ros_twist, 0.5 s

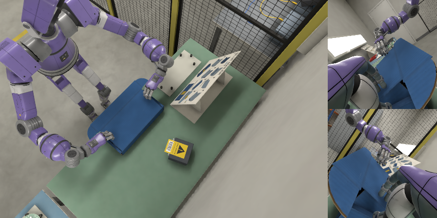R 499 -185 98, 10 42 -90, 13 90 43, 31, tips 15 25 124, 21 72 126, 4 70 126, -12 70 122. L 507 163 99, 8 -42 -91, -9 90 -42, 30, tips 15 -25 124, 21 -70 126, 4 -70 125, -13 -70 121. Base. Camera 901 -226 1349, -20 28 -94, 78 62 2

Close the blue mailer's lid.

right_twist: {linear: {x: -0.014, y: -0.003, z: -0.032}, angular: {x: -0.43, y: -0.33, z: 0.08}}
right_gripper: {position: 0.028}
right_thumb: {thumb_x: 0.000, thumb_y: 0.000, thumb_z: 0.000}
right_index: {index_x: 0.000, index_y: -0.003, index_z: -0.001}
right_middle: {middle_x: 0.000, middle_y: 0.000, middle_z: 0.000}
right_ring: {ring_x: 0.000, ring_y: 0.000, ring_z: 0.000}
left_twist: {linear: {x: -0.011, y: 0.004, z: -0.033}, angular: {x: 0.43, y: -0.36, z: -0.08}}
left_gripper: {position: 0.029}
left_thumb: {thumb_x: 0.000, thumb_y: 0.000, thumb_z: 0.000}
left_index: {index_x: 0.000, index_y: 0.002, index_z: -0.001}
left_middle: {middle_x: 0.000, middle_y: 0.000, middle_z: 0.000}
left_ring: {ring_x: 0.000, ring_y: 0.000, ring_z: 0.000}
cmd_vel: {linear: {x: 0.000, y: 0.000}, angular: {z: 0.000}}
